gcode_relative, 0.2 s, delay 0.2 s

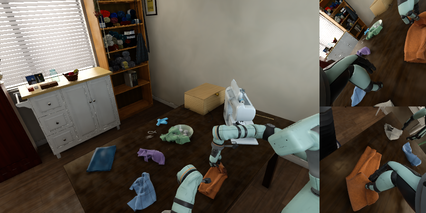R 542 4 81, 2 -39 -92, -4 92 -39, 2, tips 13 30 105, 17 44 106, 4 44 105. L 520 261 122, 0 -1 -100, -97 26 0, 35, tips 13 -16 104, 18 -63 106, 3 -63 105. Base. Camera 84 600 845, 77 -44 -47, -54 -84 -8

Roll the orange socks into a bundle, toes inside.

T1 G91 G1 X-2.6 Y7.3 Z-5.3 A-1.7 B-0.2 C2.3 S0.0
